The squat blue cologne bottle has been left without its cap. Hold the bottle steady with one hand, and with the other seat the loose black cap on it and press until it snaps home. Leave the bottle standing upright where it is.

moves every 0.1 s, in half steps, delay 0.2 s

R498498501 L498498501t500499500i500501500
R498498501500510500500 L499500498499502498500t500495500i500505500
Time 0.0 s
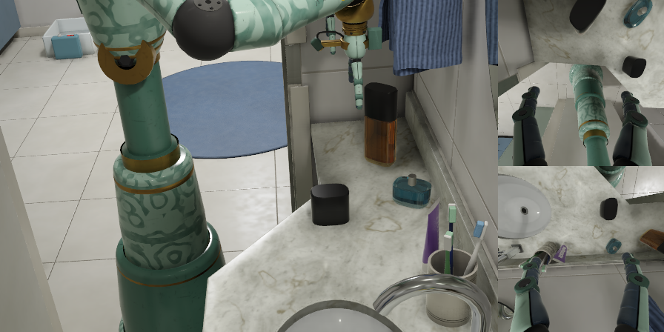C530 R534617504500600500500500600083t500451596i500549597e480575470 L531626584500600500499500400083t500550596i500451597e491583633

R498498501500528500500 L500502490498504493500
R496498501500550500500 L502504474493510488500t500495500i500505500
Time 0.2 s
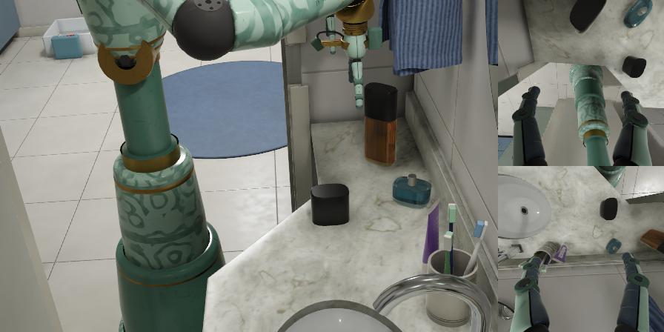C530 R534617504500600500501500600083t500451596i500549597e480575470 L531626584500600500499500400083t500549596i500451597e491582633

R496498501500570500500 L506508460488514481500t500496501i500507502
R498498501500586500500 L510510453485518476500t500481502i500528501
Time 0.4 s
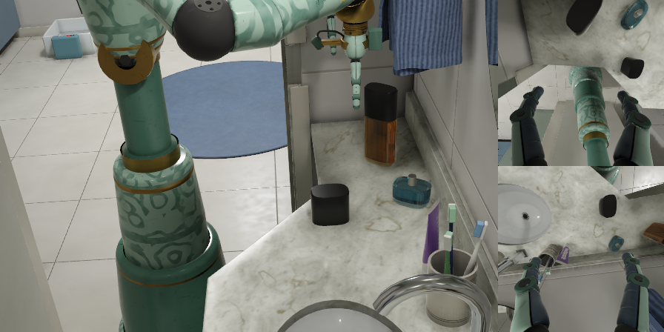C530 R534617504500600500514500599083t500450596i500549597e480575470 L532627582503600499497499400079t500545597i500455597e491583633

R498498501500598500500 L512510451484520473500t500493502i500512502
R498498501498604500500 L512510453484520473500t500482500i500529497
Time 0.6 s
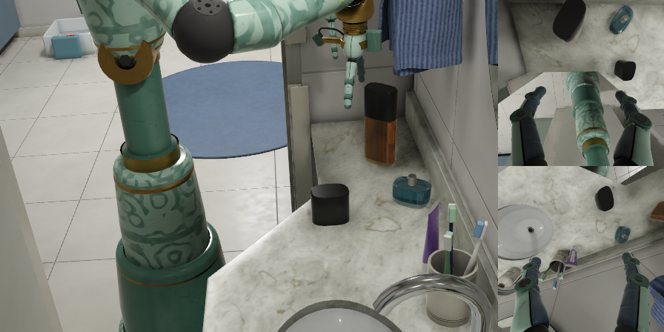C530 R534617504500600500541500591083t500450596i500549597e480576471 L533628577511599493491494401073t500542597i500459598e491584632

R498498501498604500500 L511510457484520473500t500510498i500485498
R498498501500602500500 L510510459484520471500
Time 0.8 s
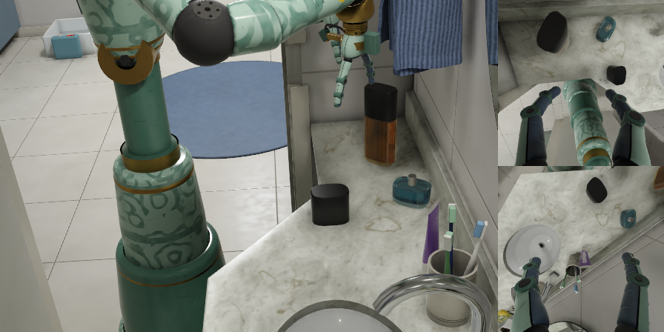C530 R534617504500600500571500570083t500450596i500549597e479577471 L535629572519597486483490402049t500533599i500473599e491585630

R498500501500598498500 L512510460484520471500i500478498
R496500501500588498500 L511510464484520473500
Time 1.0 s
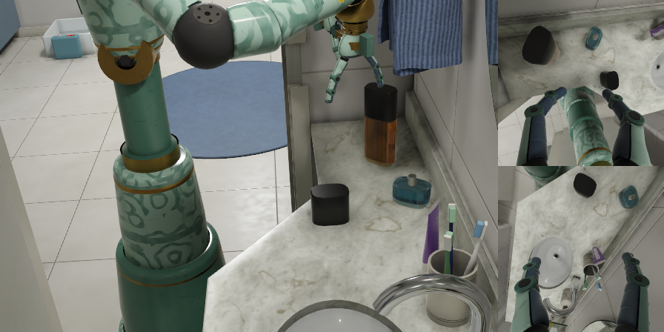C530 R534617504500600500592501539083t500450596i500549597e479578472 L537630567528594479474486404048t500533598i500474599e490587629

R496498501500576500500t500501500i500499500 L510508468484520473500
R497498503502562499500t500509500i500489500 L510508469484520473500
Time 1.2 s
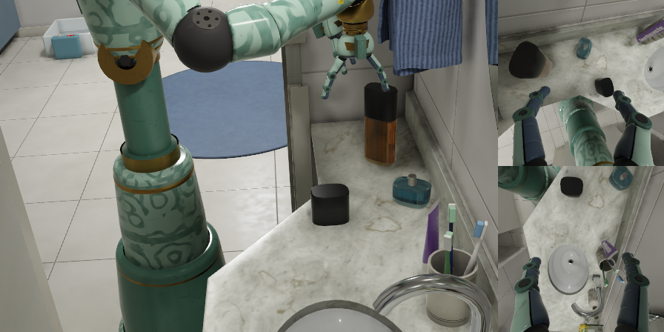C530 R534617504500600500600500505083t500450596i500549597e479580473 L538631562535589472466484407071t500542597i500460598e489588628

R496498507506546493500t500510502i500492503 L511508472484520473500
R494500509509538488500t500519503i500471502 L511508474484520473500
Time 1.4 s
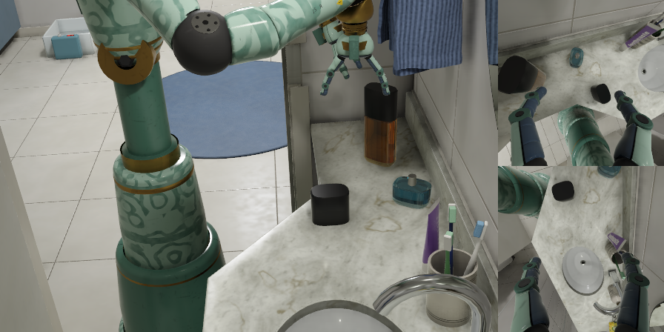C530 R534617504500600500598500479083t500451597i500548597e478581473 L540632559541584464457483411073t500542597i500458597e488590628

R491500512510536486500t500502499i500498499e484504490 L510506476486520474500
R489500518509534488500i500503497 L511508480484520473500
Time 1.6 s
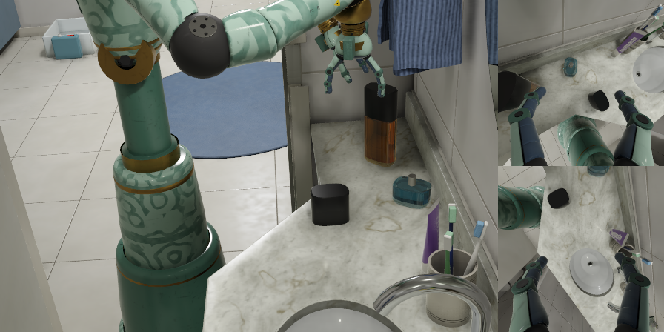C530 R534617505503600503593498464071t500459598i500541598e478582473 L541633555546577456449482416074t500543597i500458597e487591627

R490502522509534488500t500495498i500509497 L511508482484520471500
R489502526509534488500t500503500i500493499 L512506484484520471500
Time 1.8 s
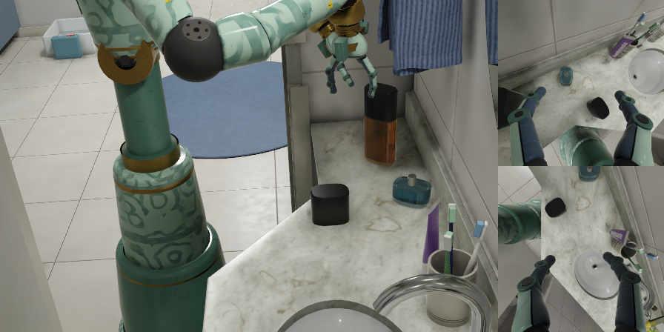C530 R533618506509599505587495451056t500464598i500531599e475583472 L543634552550570449441483421074t500543597i500458597e486593627

R486502530509534488500t500522499i500466494 L511506488484520473500
R485504533509534488500t500500499i500502499 L511506490484520473500
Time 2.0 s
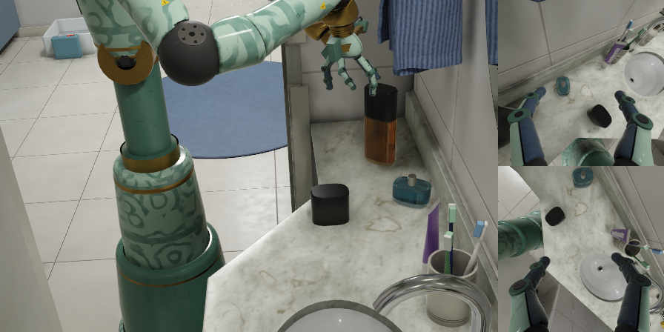C530 R532618508514599507580493441066t500461597i500538597e474584471 L544635550552561441434485426074t500543597i500458597e486594626

R485504533509534488500 L510504492484520473500
R485502533509536488500t500488499 L512504495484518473500
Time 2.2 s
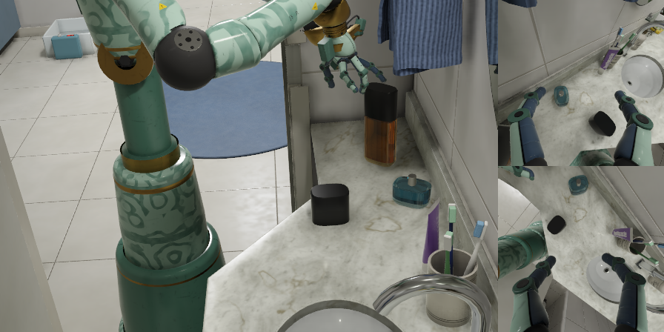C530 R531618512519598509572492431037t500472597i500520597e472585471 L546636549553553434427488432074t500543597i500458597e486594626

R485504535509536488500 L513504497484516473500
R485504535509534488500 L513502499486506474500
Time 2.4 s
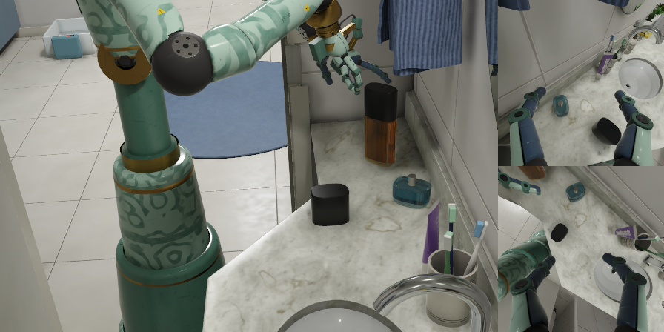C530 R530619515525596509562491422057t500464596i500532597e471588472 L547636548553543427422492438074t500543597i500458597e487594625

R485504535509534488500i500501500 L510500500489492479500
R485504533509534488500 L509500504493480486500
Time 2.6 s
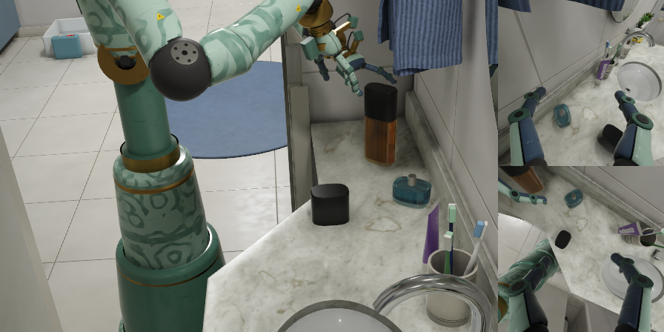C530 R529620519530595509551492414065t500462596i500538597e469590473 L549637547553534422418496443074t500543597i500458597e488593623

R486502532509534488500 L507500504494470492500
R486502530507534487500 L508500508495466497500
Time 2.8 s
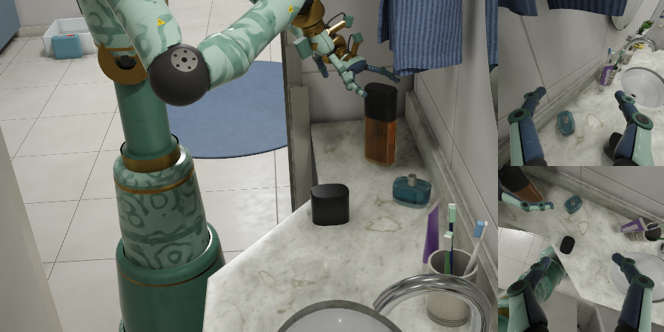C530 R528620522536593508539493408066t500462596i500538596e468593475 L551637547559527424421500439074t500543597i500458597e486596621

R487502528507534487500 L507500512497464497500
R490502524507530489500 L507500512499470498500
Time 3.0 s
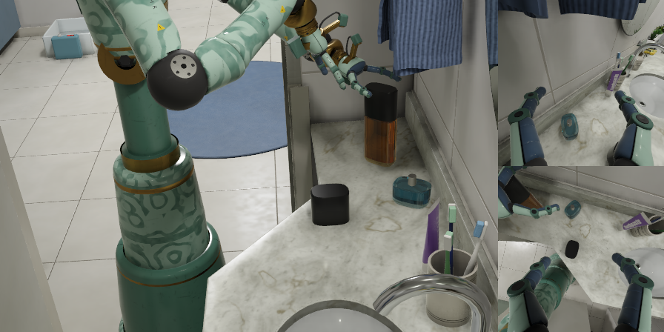C530 R526620525541591506527495404066t500462596i500538597e467596477 L552637548568524431428500430074t500543597i500458597e480602618

R491502520506524491500 L503502511500478498500e461524451
R494502515506520493500 L502500509500488500500e477512467
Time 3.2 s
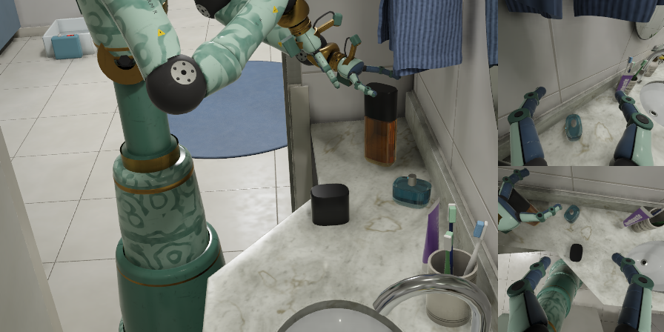C530 R525621528545589504515496401066t500462596i500538597e466599480 L553637549576523439438500422074t500543597i500458597e472608613

R495502511503514495500
R496500507503508497500
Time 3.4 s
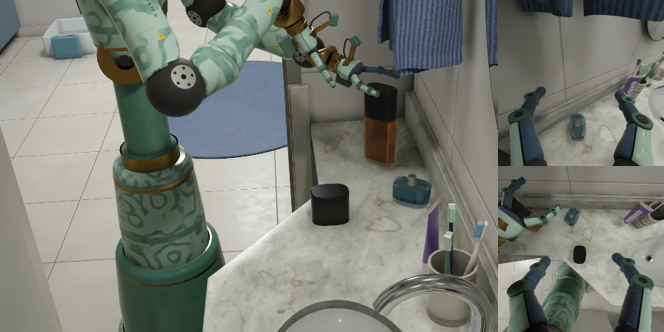C530 R525621530548588502506499400066t500462596i500538597e465601483 L554637550580523445443500418074t500543597i500458597e468611607

hold
hold
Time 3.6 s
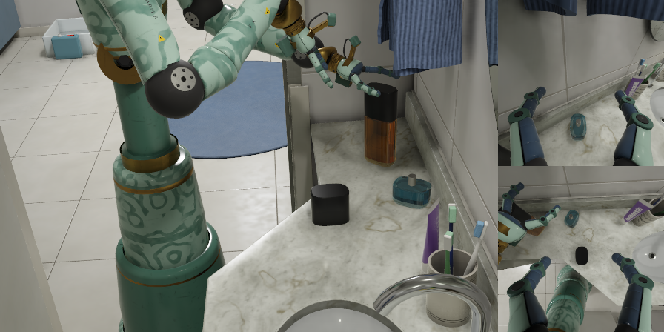C530 R525621531549587501502500400066t500462596i500538597e465602484 L554637551580523445444500417074t500543597i500458597e466612606

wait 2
R496498501
L496496501
R496498501
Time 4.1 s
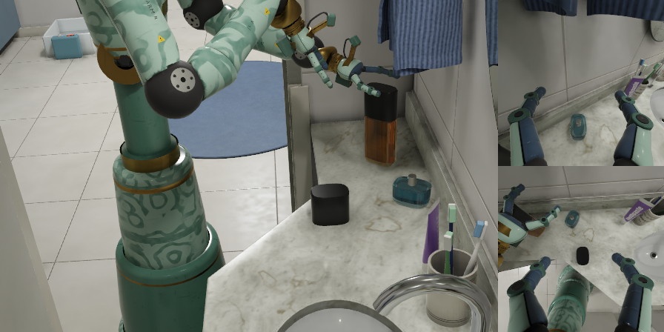C530 R525621531550587501501500400066t500462596i500538597e464602484 L554637551580523445444500417074t500543597i500458597e466612606

hold
hold
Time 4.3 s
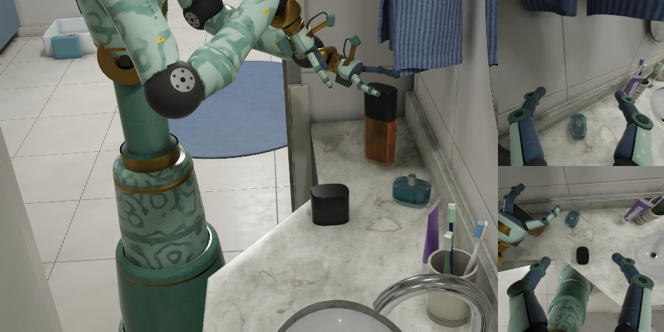C530 R524621531550587501501500400066t500462596i500538597e464602484 L554637551580523445444500417074t500543597i500458597e466612606

R498498501
R498500501 L498500501
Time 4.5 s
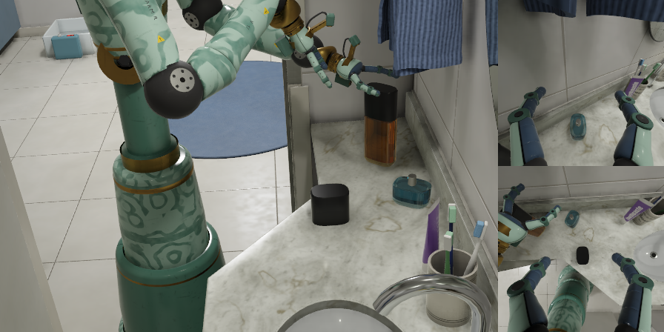C530 R524621531550587501501500400066t500462596i500538597e464602484 L554637551580523445444500417074t500543597i500458597e466612606

R497508503e495520513 L498508501e502510500
R497520503e490542522 L497520503e502524500
R498530501e488554524 L497530503e500534500
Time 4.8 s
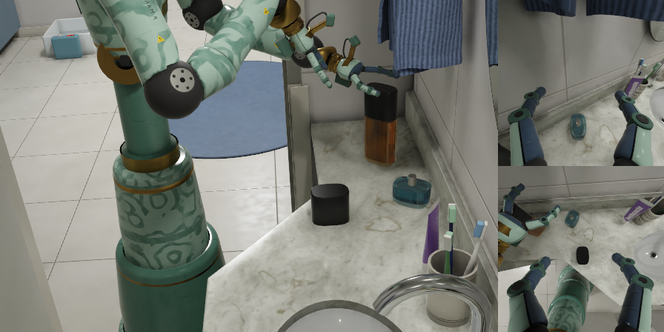C530 R524621531550587501501500400066t500462596i500538597e464602484 L554637551580523445444500417074t500543597i500458597e466612606

R498540501e488558524 L498538501e502538499
R498548501e486560523 L498548500e506540500
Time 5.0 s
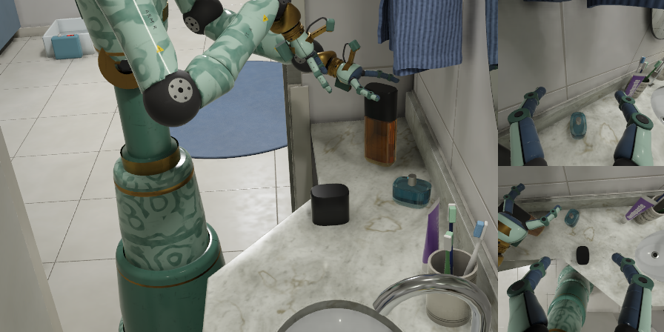C530 R524624531550587501501500400066t500462596i500538597e463606486 L554640551580523445444500417074t500543597i500458597e466614606

R498554500e484560523 L498552500e510540502
R498548501e489556520 L498548501e506540501
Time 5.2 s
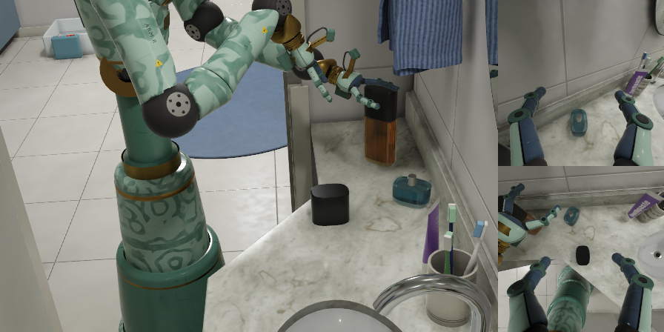C530 R524629531550587501501500400066t500462596i500538597e461612489 L554645551580523445444500417074t500543597i500458597e466618606

R498540501e494552517 L496542501e502542500
R498540501e494550515 L496540501e502542500
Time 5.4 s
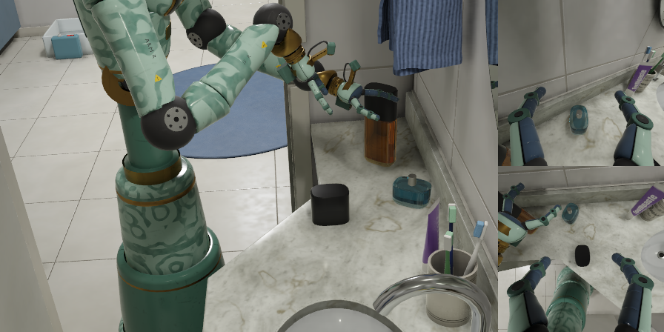C530 R524635531549587501501500400066t500462596i500538597e459619491 L554651551580523445444500417074t500543597i500458597e467623606

R498538501e497550514 L498538501e502542500
R498538501e496550516 L498538501e502542499
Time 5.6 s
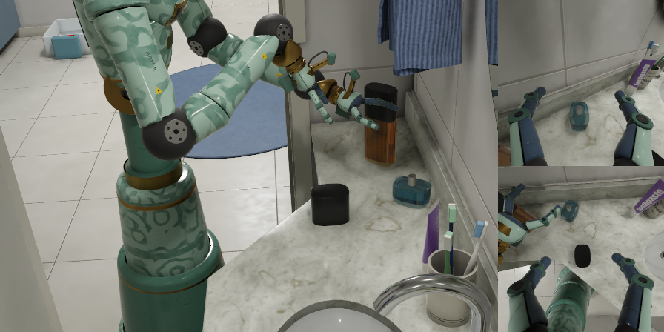C530 R524640531550587501501500400066t500462596i500538597e458625493 L553656551580523445444500417074t500543597i500458597e467627606

R498542501e494550515 L498542501e502542499
R498540501e496550516 L498540501e502542499
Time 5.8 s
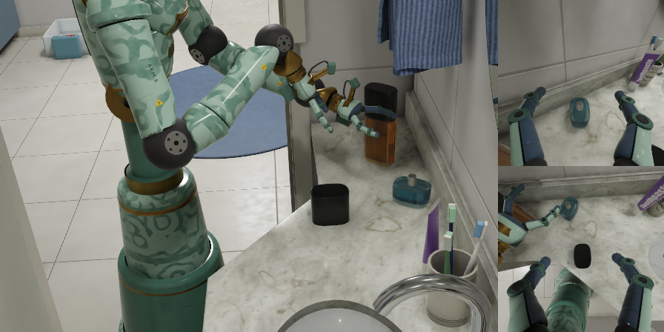C530 R524644531550587501501500400066t500462596i500538597e458630494 L554660551580523445444500417074t500543597i500458597e466632606

R498540500e496550516 L498540500e502542499
R498542501e496550516 L498540500e502542500
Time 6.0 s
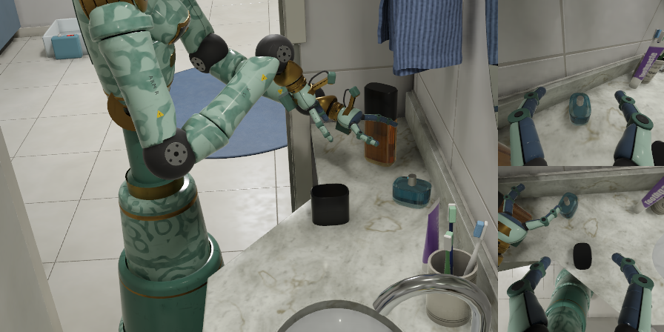C530 R524649531550587501501500400066t500462596i500538597e457635496 L553665551580523445444500417074t500543597i500458597e466636606

R498542501e496550516 L498542501e502542500
R498542500e496550516 L498540501e502542500
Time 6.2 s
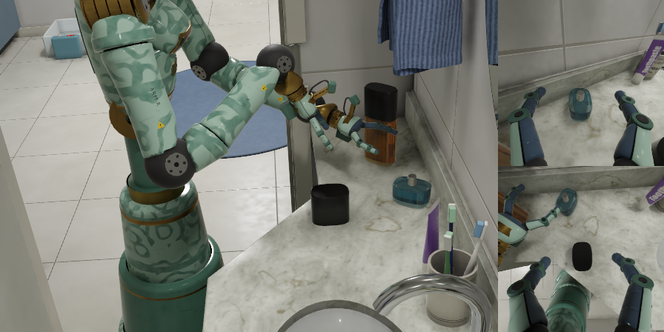C530 R524653531550587501501500400066t500462596i500538597e456641497 L553669551580523445444500417074t500543597i500458597e466641606

R498540501e496548517 L498538501e500544498
R498538501e498548516 L498538501e500542498
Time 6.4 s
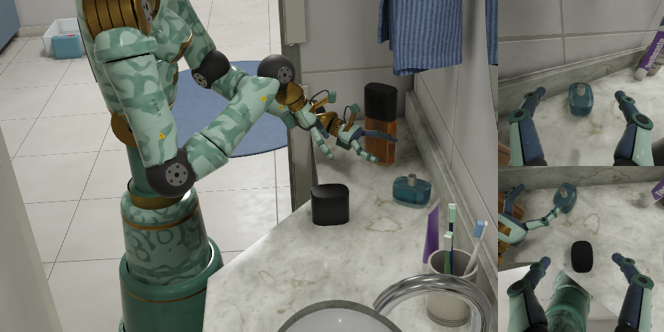C530 R524658531550587501501500400066t500462596i500538597e455646499 L553674551580523445444500417074t500543597i500458597e466646606

R498540501e495548519 L498540500e502542500
R498542500e495550521 L498540500e504542501
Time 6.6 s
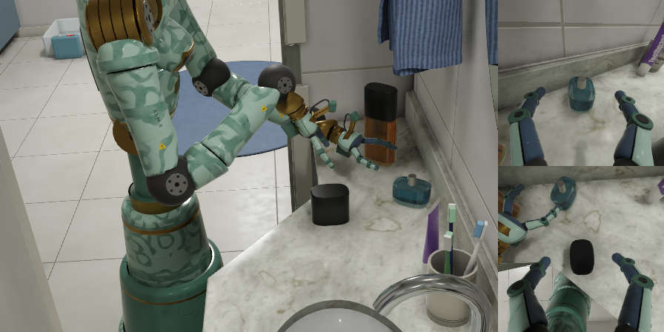C530 R524662531550587501501500400066t500462596i500538597e455651501 L553678551580523445444500417074t500543597i500458597e466651606

R498540500e494550523 L498538501e502544500
R498536500e496550526 L498536501e499544498
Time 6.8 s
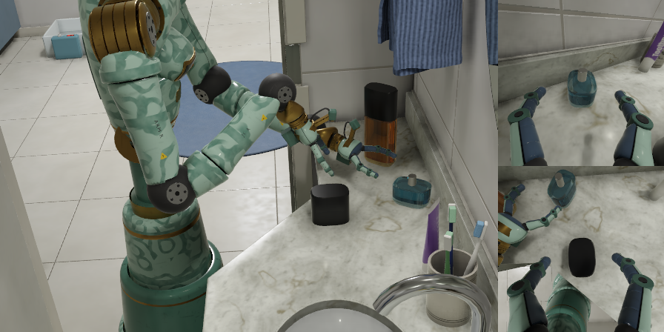C530 R524667531550587501501500400066t500462596i500538597e454656502 L553683551580523445444500417074t500543597i500458597e466655606

R498530501e499548529 L498530500e497544495
R498520501e501540529 L498520500e497536495
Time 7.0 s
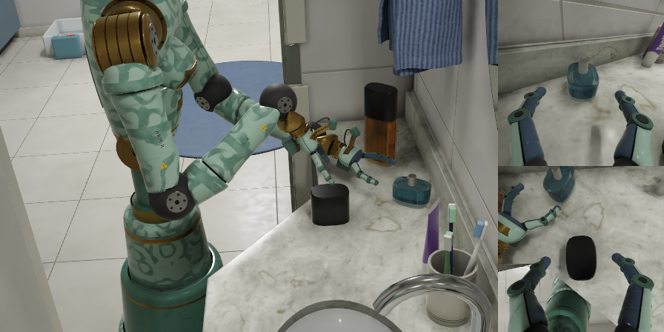C530 R524671531550587501501500400066t500462596i500538597e453662505 L553687551580523445444500417074t500543597i500458597e466660606

Re497522528 Le500518498
hold
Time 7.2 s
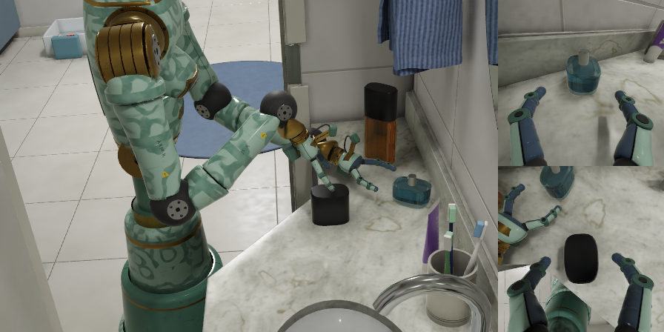C530 R524674531550587501501500400066t500462596i500538597e453667508 L553690551580523445444500417074t500543597i500458597e465665605

hold
hold
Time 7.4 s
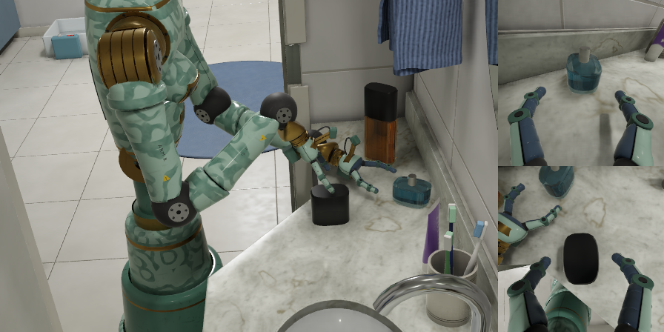C530 R524674531550587501501500400066t500462596i500538597e452670511 L553690551580523445444500417074t500543597i500458597e465667605

R500516500 L513502491
R500532500 L528506480
